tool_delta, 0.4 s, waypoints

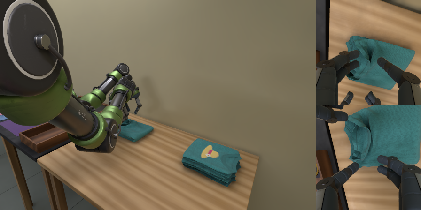R -195 455 911, 0 97 26, 80 16 -59, 36, tips 0 -27 145, 12 26 146, -12 25 146. L -140 456 1012, -3 100 1, 92 3 -39, 35, tips 0 26 146, 12 -26 147, -12 -26 146. Base. Camera 557, 1 38 93, 100 -3 0

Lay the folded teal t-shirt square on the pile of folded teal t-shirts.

R504619513494495497501t500500500i500501501m500501501 L482625525509500509501t500500500i500500500m500500500 B500500500
